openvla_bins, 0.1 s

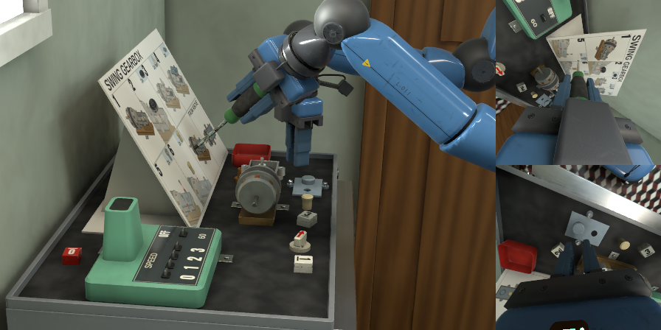R 94 -16 1569, -2 94 35, 42 33 -85, 21. L -5 -92 1267, -59 46 66, -51 -85 13, 30. Base. Camera 596, 2 -94 -35

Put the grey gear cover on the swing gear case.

129 127 128 128 161 140 67 128 128 128 128 128 128 0 128 128 128
